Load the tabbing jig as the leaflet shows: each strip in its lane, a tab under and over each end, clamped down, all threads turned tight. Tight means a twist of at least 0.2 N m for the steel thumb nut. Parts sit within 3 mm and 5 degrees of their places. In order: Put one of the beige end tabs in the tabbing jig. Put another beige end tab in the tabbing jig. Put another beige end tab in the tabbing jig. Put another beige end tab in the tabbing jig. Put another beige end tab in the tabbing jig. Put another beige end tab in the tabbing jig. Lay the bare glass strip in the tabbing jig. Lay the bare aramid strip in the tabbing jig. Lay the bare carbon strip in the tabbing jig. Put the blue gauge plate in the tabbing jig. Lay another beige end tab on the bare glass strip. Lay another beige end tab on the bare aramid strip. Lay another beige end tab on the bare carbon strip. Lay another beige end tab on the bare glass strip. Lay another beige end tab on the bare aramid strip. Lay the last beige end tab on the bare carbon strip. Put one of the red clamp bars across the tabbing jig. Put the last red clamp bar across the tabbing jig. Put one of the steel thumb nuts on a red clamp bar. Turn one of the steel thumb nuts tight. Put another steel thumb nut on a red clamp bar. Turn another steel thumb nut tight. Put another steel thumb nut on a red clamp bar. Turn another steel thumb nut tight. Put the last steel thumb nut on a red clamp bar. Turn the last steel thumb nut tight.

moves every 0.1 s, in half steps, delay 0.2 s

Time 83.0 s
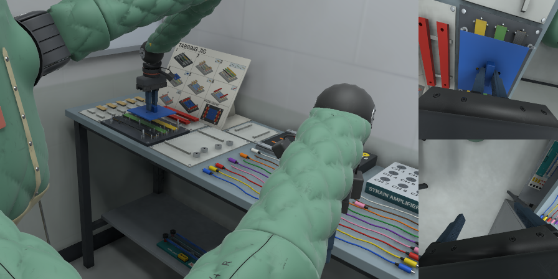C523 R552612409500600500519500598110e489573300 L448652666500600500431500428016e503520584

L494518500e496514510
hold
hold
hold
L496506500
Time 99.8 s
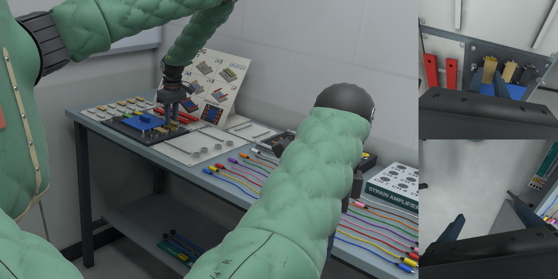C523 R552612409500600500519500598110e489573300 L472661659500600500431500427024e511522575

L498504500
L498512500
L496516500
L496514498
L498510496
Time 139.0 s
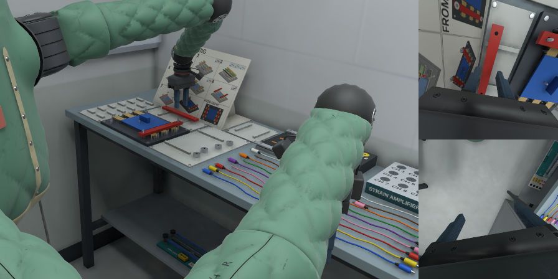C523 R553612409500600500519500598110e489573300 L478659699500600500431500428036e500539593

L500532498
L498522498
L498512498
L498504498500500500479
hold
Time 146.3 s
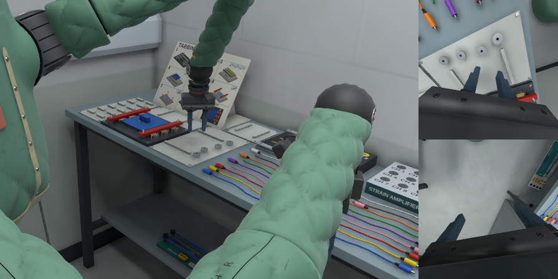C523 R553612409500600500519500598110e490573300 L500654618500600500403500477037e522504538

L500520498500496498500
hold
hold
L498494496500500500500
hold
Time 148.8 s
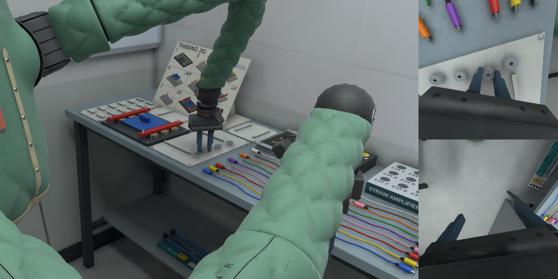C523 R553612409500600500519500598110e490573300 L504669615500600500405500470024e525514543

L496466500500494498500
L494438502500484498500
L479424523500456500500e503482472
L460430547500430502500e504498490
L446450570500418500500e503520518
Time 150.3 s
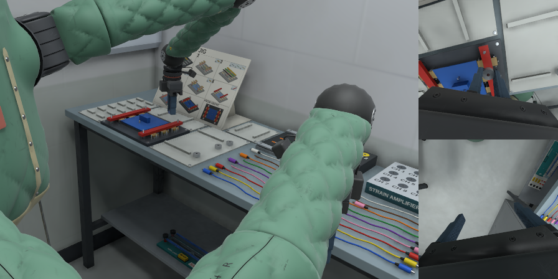C523 R552612409500600500519500598110e489573300 L468652664500600499550499413023e515527571

L435496584500416500500e466552563
L435496584500416500500e462548561
L435496584502416500500e456548563
L437500580502418500500e454552562
L442504572502424500500e456544553
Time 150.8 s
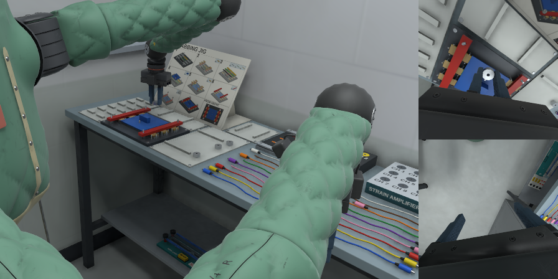C523 R552612409500600500519500598110e489573300 L451652688500600499597500477023e504540590

L462516547502446500500
L479524523500466500500
L494514504500484500500
hold
hold
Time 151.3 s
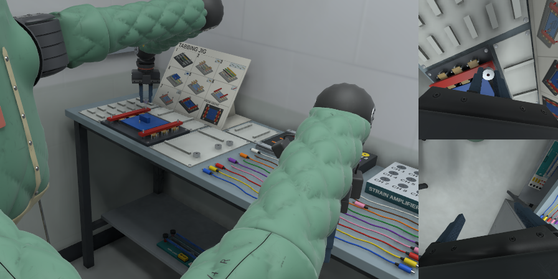C523 R553612409500600500519500598110e489573300 L442657699500600499598500521023e495547600

hold
hold
hold
L500498498
hold
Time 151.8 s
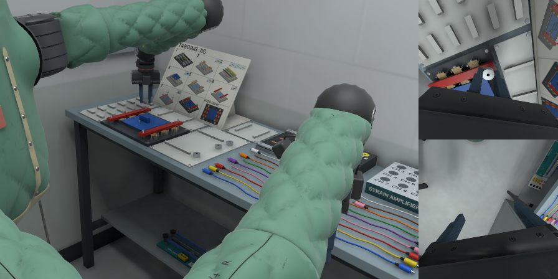C523 R552612409500600500519500598110e489573300 L442657699500600500598500521023e495548600

hold
hold
hold
L498504498
L498512496
L498514498
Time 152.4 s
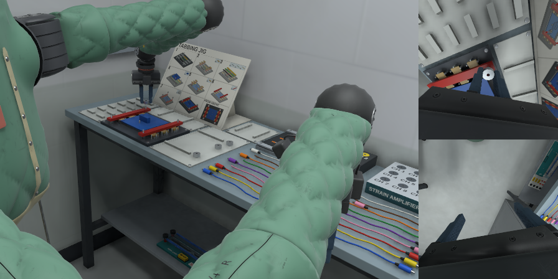C523 R553612409500600500519500598110e489573300 L442657699500600500598500521023e495548600

L500510498
L498506498
L498504498
L500502498
L500500498500508500500
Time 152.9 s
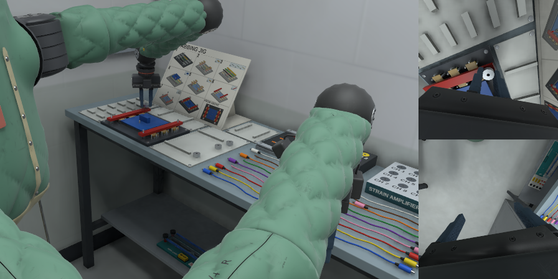C523 R553612409500600500519500598110e489573300 L442661699500600500598500521023e495549600

L500502498500546500500e498500502
L498502498500588498500
L498502498500608498500e492490506
L498502498500610500500
L498502498500610498500e492486504
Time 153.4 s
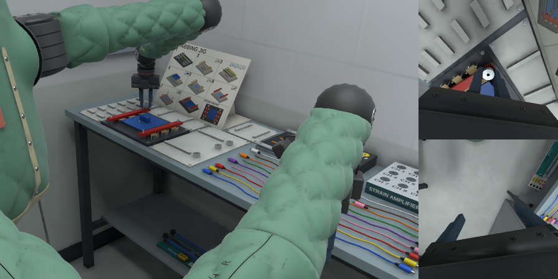C523 R553612409500600500519500598110e489573300 L442661699500600500597500477023e494547601

L500502498500612498500e488478506
L498502498500612498500
L498502498500614498500e488482506
L498502498500610500500
L498502498500612498500e486484508
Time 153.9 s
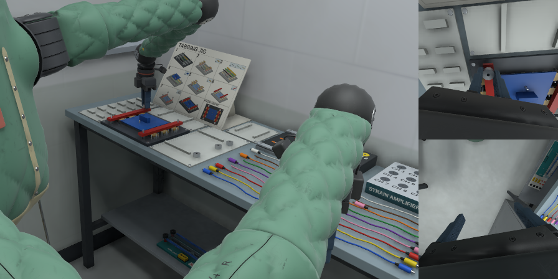C523 R553612409500600500519500598110e489573300 L442661699500600500530500405023e491541603

L498502498500612498500e484480509
L498502498500612500500
L498502498500612500500e482482511
L498502498500614500500
L498500498500612498500e478480513
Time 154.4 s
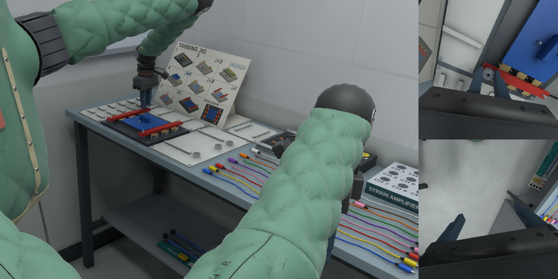C523 R552612409500600500519500598110e489573300 L442661699500600500433500426023e486535605

L498500498500610498500e476478513
L498500498500612500500
L498500498500612500500e474480513
L498500498500612500500
L498500498500610500500e468478515
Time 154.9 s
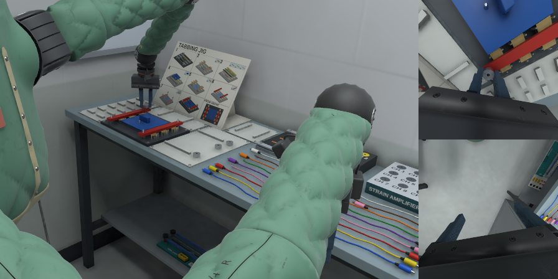C523 R552612409500600500519500598110e489573300 L442661699500600500402500521023e480527608

L498500498500610500500
L498500498500614498500
L498500498500612498500e464480515
L500500498500612500500
L500500498500614500500e460480515
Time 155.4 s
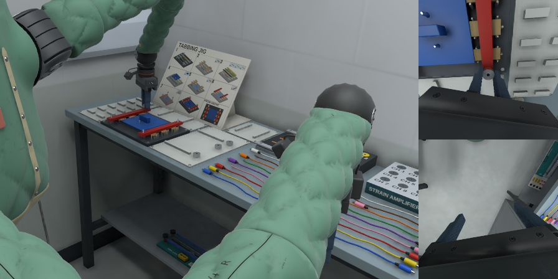C523 R553612409500600500519500598110e489573300 L442661699500600500469500595023e470520612

L500500498500604498500
L500500498500566498500
L498500498500524498500
L500500498
hold
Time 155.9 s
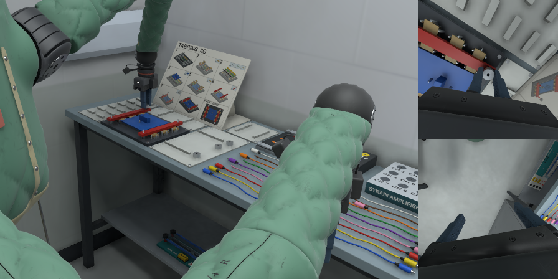C523 R552612409500600500519500598110e489573300 L442661699500600500547500588023e463515614

L500500498500500500510
hold
hold
hold
L496496498500494498500
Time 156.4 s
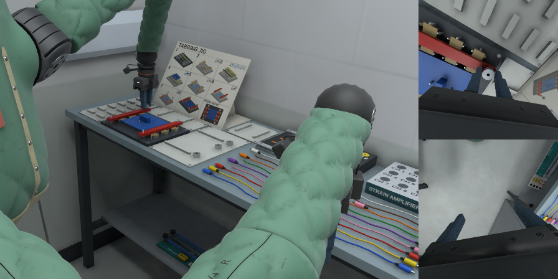C523 R553612409500600500519500598110e489573300 L443662699500600500548500588033e463515614

L496494498500454500500
L498496498500412500500e540530489
L498496498500392500500
L498498498500388500500e542536489
L498496498500388500500
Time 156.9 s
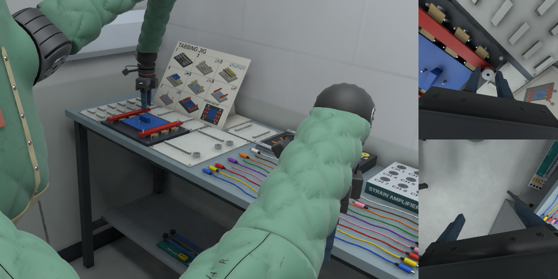C523 R552612409500600500519500598110e489573300 L443661699500600500506500600033e469519612

L496496498500390500500
L496498498500392500500e536538489
L498496498500390500500
L498496498500392500500e532536489
L498496498500392500500
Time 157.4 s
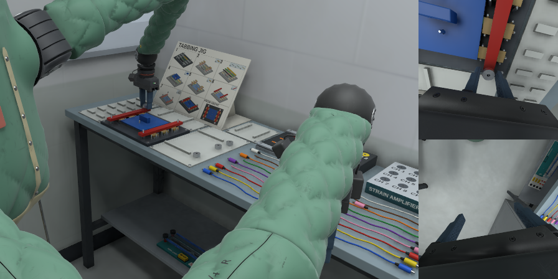C523 R553612409500600500519500598110e489573300 L442662699500600500416500554033e479527609

L498496498500392498500e526532489
L496496498500390500500
L496496498500388500500e526534489
L498496498500390500500
L498496498500388500500e520532491
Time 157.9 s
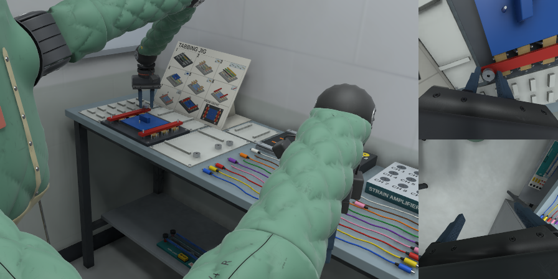C523 R553612409500600500519500598110e489573300 L443661699500600500410500456033e486534606

L498498498500390500500
L498496500500388500500e518532491
L498496498500390500500
L498496498500390500500e516528491
L498496498502392500500
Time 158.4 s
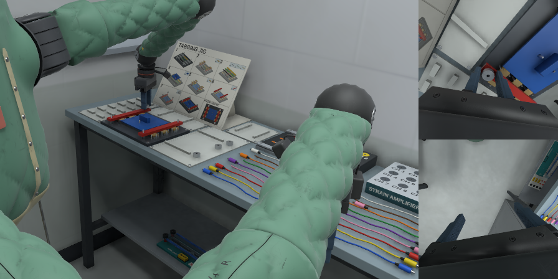C523 R553612409500600500519500598110e489573300 L443661699500600499494499400033e490541603

L498496498502388500500e516528491
L498496498500390500500
L496496500500388500500e510522494
L496496500500390500500
L496496498500392500500
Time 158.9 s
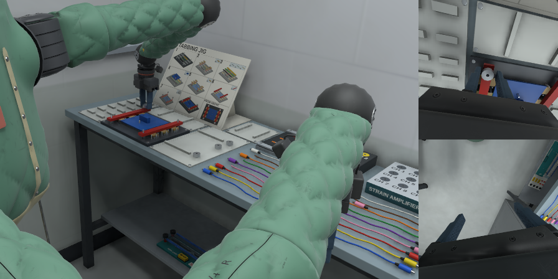C523 R553612409500600500519500598110e489573300 L443661699500600500583500444033e493547601

L498496498500398500500e510522494
L498496498500434500500
hold
hold
L498496498500500500479
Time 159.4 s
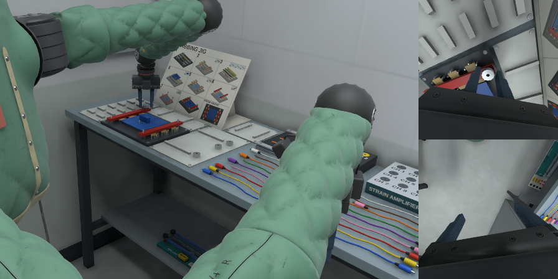C523 R553612409500600500519500598110e489573300 L442661699500600500598500521033e495550600

hold
hold
hold
hold
hold
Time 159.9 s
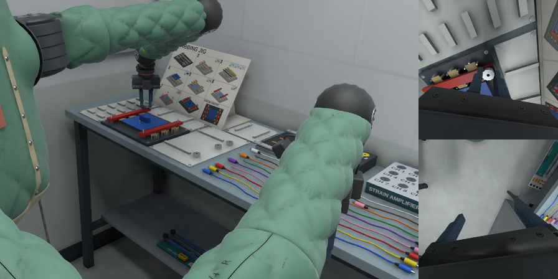C523 R553612409500600500519500598110e489573300 L442661699500600500598500521023e495550600

L498496498500546498500
L498496498500592498500e496492502
L498496498500610500500
L498496498500610498500e492484504
L500496498500610498500
L498496498500610498500e490484506
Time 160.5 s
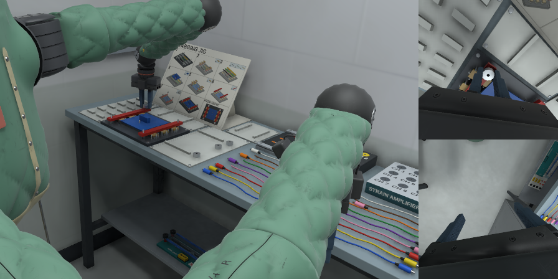C523 R553612409500600500519500598110e489573300 L442661699500600500585500448023e493547601

L498496498500610498500
L500496498500612498500e488484508
L500496498500612498500
L500496498500608498500e486482508
L500496498500610498500
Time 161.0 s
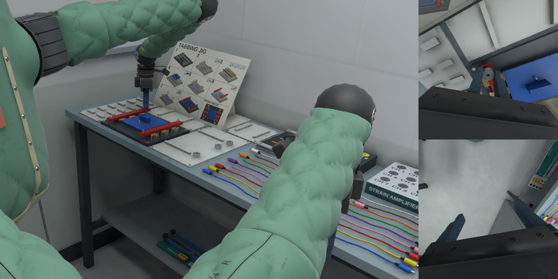C523 R553612409500600500519500598110e489573300 L442661699500600500498500400023e490541603

L498496498500612498500e484480509
L498496498500610500500
L500496498500608500500e482482511
L500496498500608498500
L498496498500610498500e478478511
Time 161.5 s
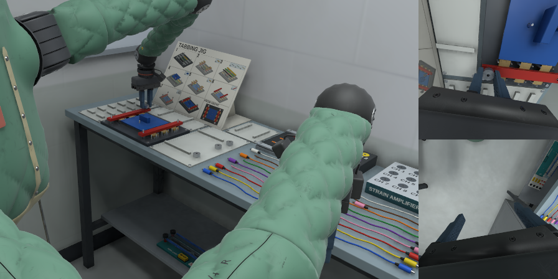C523 R553612409500600500519500598110e489573300 L442661699500600500413500451023e486534605

L498496498500612500500
L498496498500610500500e474478513
L500496498500610500500
L498496498500612500500
L498496498500610500500e470478513
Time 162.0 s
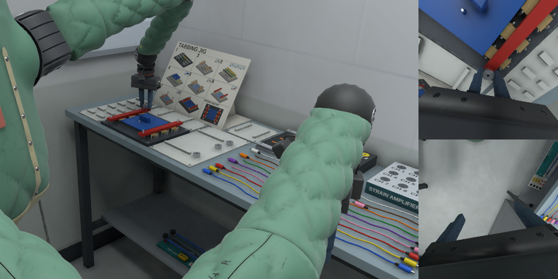C523 R553612409500600500519500598110e489573300 L442661699500600500414500551023e478526609

L498496498500612500500
L498496498500608500500
L498496498500608500500e466482513
L500496498500610500500
L498496498500604500510
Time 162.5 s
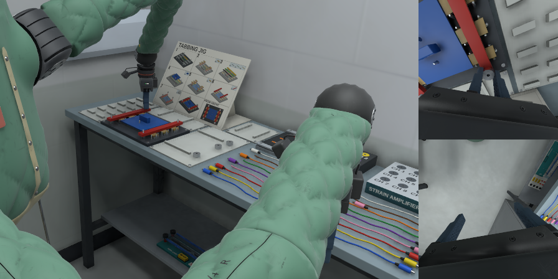C523 R553612409500600500519500598110e489573300 L442662699500600500500500600023e469519612

L498496498500566498500
hold
hold
L498496498500500500500
hold
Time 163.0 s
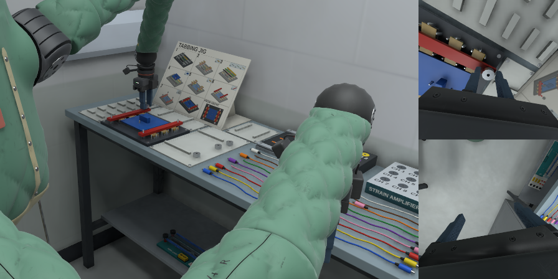C523 R553612409500600500519500598110e489573300 L443662699500600500548500588033e464516614

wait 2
L498496498500454500500e520518497
L498496498500408500500
L498496498500390500500e544536489
L498498498500390500500
L498496498500390500500e540538489
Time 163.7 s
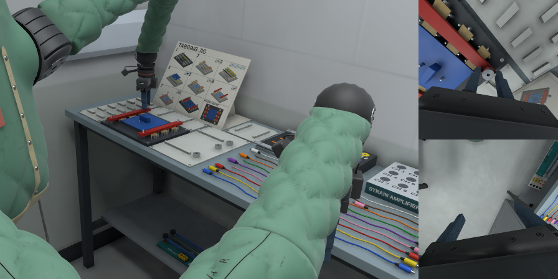C523 R553612409500600500519500598110e489573300 L442662699500600500495500600033e470519612

L498496498500388500500
L498496498500388498500e536538489
L498496500500392500500
L496496498500390500500e532536489
L498496498500390500500
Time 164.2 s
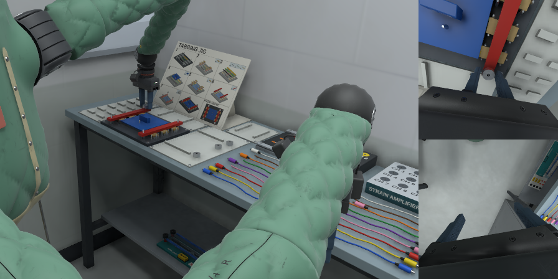C523 R552612409500600500519500598110e489573300 L443661699500600500411500546033e479527608

L498496498500388498500e526532489
L498498498500390498500
L496496498500390500500e524534489
L498496498500392500500
L498496498500390500500e522532489
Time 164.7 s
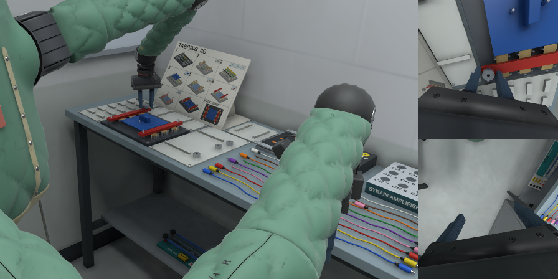C523 R553612409500600500519500598110e489573300 L442662699500600500416500446033e486535605

L498496498500390500500
L498496498500390500500e518530491
L498496498500390500500
L498496500500388500500e514530494
L498496498500390498500
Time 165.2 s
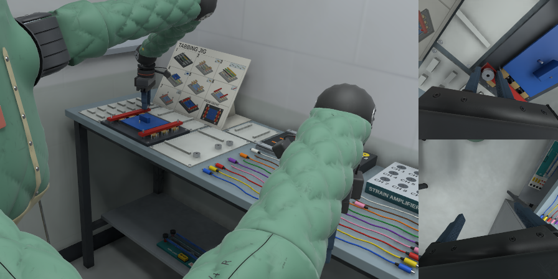C523 R553612409500600500519500598110e489573300 L443661699500600500504500400033e491542603

L498496498500390500500e514526492
L496496498500388500500
L498496498500390500500e512522492
L496496498500388500500
L498496498500390500500e510522494
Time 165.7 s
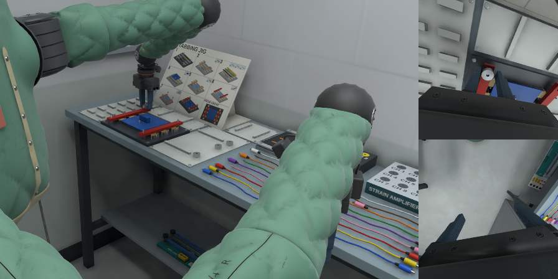C523 R553612409500600500519500598110e489573300 L443661699500600500588500453033e494547601

L498498498500398500500
L498496500500438500500
L498496500500476500500
L498496498
L498496498500500500479
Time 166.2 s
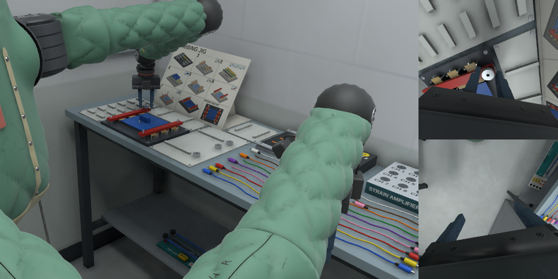C523 R553612409500600500519500598110e489573300 L443661699500600500598500521033e495550600

L498496498
hold
hold
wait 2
L498496498500546500500e498498502
L498496498500594500500
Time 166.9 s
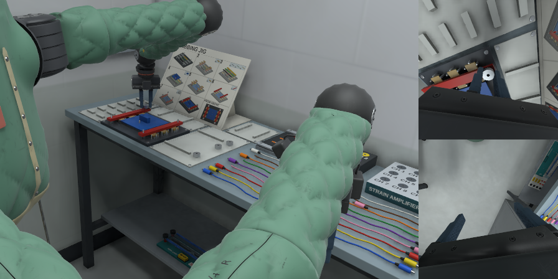C523 R553612409500600500519500598110e489573300 L442661699500600500598500522023e495551600

L498496498500612498500e494490504
L498496498500610498500e492488506
L498496498500608498500e490482506
L498496498500612498500
L498496498500610498500e490486506
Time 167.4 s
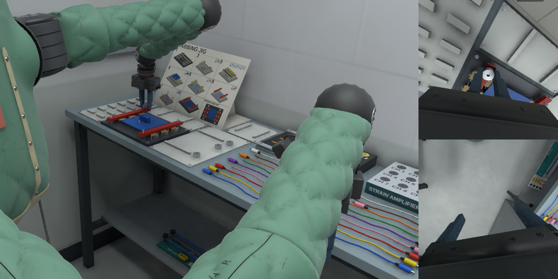C523 R553612409500600500519500598110e489573300 L442662699500600500580500440023e493546602

L500496498500612498500
L500496498500608498500e490486506
L500496498500610498500e486480508
L498496498500610498500
L498496498500612498500e484480509
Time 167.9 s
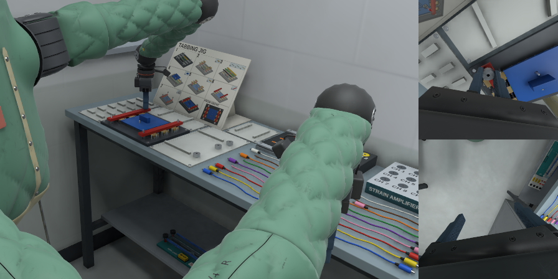C523 R553612409500600500519500598110e489573300 L442662699500600500489500401023e490540603

L498496498500610500500
L498496498500610500500e480480513
L500496498500612500500
L498496498500610500500
L500496498500610498500e478480511
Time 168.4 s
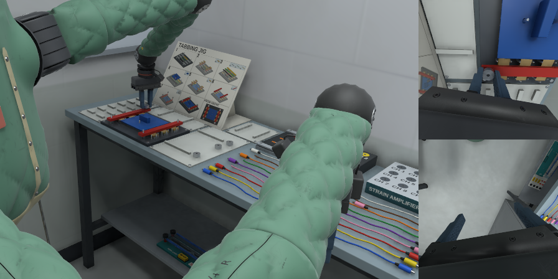C523 R553612409500600500519500598110e489573300 L442662699500600500408500460023e485533606

L498496498500610500500
L498496498500612500500e472476513
L498496498500612500500
L498496498500612500500
L498496498500612500500e470480513
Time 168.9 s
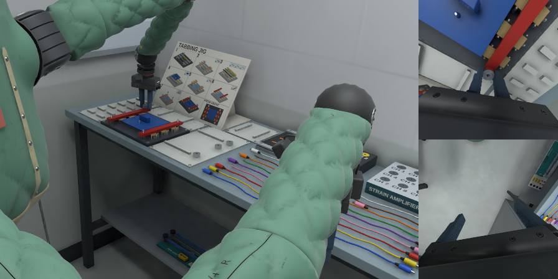C523 R553612409500600500519500598110e489573300 L442662699500600500419500559023e478525609

L500496498500612500500
L498496498500608500500e466482515
L500496498500610500500
L498496498500604500510
L498496498500564498500
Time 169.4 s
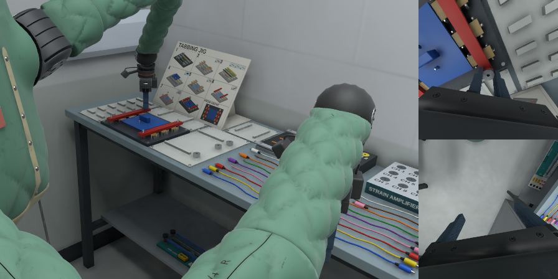C523 R553612409500600500519500598110e489573300 L442662699500600500511500599023e468518613

L500496498500522498500
L498496498500504500500
hold
hold
hold
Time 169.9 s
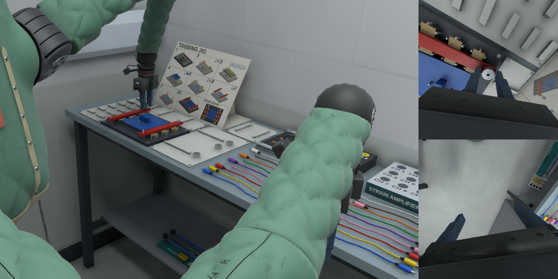C523 R553612409500600500519500598110e489573300 L443662699500600500548500588033e465516613

hold
L498496498500454500500e518520497
L498496498500406500500
L500496498500390500500e542536489
L498496498500388500500
L496496498500392500500
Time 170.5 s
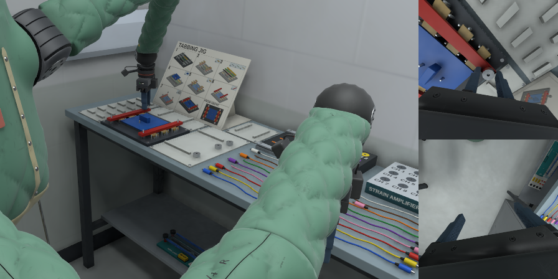C523 R553612409500600500519500598110e489573300 L443662699500600500494500600033e471520611

L496498498500390500500e536536489
L498498498500390498500
L498496500500390498500
L498496498500390500500e532538489
L498496498500392500500
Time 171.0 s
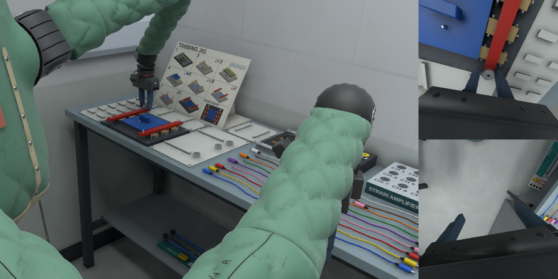C523 R552612409500600500519500598110e489573300 L442662699500600500411500545033e480528608

L498496498500390500500
L498496498500388500500e524534491
L498496498500390500500
L498496498500390498500
L498496498500388500500e520534491
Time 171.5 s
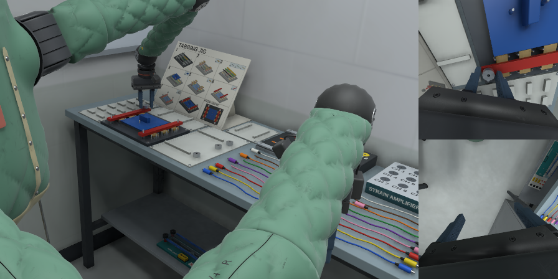C523 R553612409500600500519500598110e489573300 L443662699500600500415500447033e486535605

L496496498500390500500
L496496498500390500500e516528491
L498496498500388500500
L498496500500388500500e516530491
L498496498500390500500
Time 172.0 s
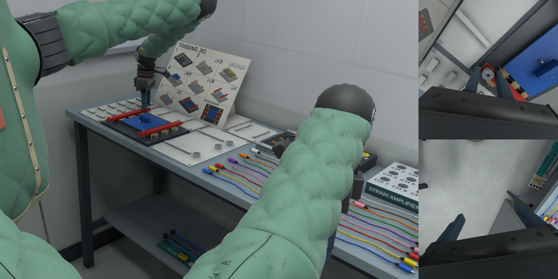C523 R553612409500600500519500598110e489573300 L443662699500600500504500400033e491542603

L498496498500388500500e514526492
L498496498500390500500
L498496500500390500500e510524494
L498498498500390500500
L496496498500390500500e510518492
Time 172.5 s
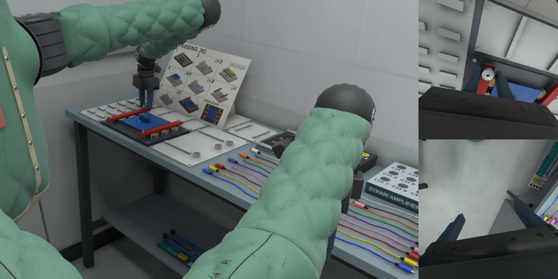C523 R553612409500600500519500598110e489573300 L443662699500600499588500453033e494548601

L496496498500398500500
L498496498500438500500
L498496498500476500500
hold
L498496498500500500479
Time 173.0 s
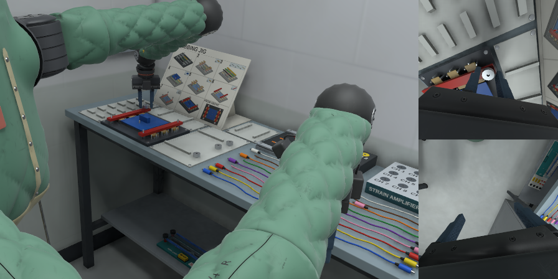C523 R553612409500600500519500598110e489573300 L442662699500600500598500521033e495551600

hold
hold
hold
hold
hold
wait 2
